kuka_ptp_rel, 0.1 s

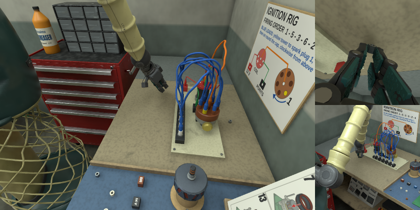R joints 134 14 12 114 21 10 135, 789 -164 60, 51 19 -84, -29 96 4, 14. Torso joints 656. Base. Camera 507 -868 520, 27 74 -61, 94 -35 -1

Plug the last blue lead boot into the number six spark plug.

PTP_REL {A1 -1.20, A2 3.84, A3 1.87, A4 1.69, A5 -5.43, A6 4.87, A7 0.82}
GRIP(0.5)
